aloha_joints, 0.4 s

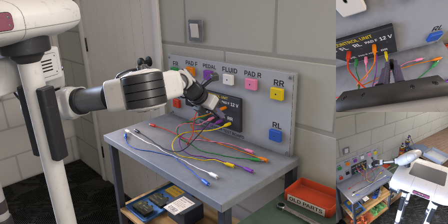R joints 96 104 -98 119 -121 49 63, 728 -318 129, 65 -27 -71, -38 -93 0, 11. Torso joints 592. Camera -344 -784 572, 79 51 -34, 52 -85 -7
[1.668, 1.813, -1.703, 2.071, -2.119, 0.848, 1.102, 0.10, 0.592]

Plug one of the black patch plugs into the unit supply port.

[1.656, 1.810, -1.711, 2.045, -2.098, 0.826, 1.061, 0.00, 0.592]
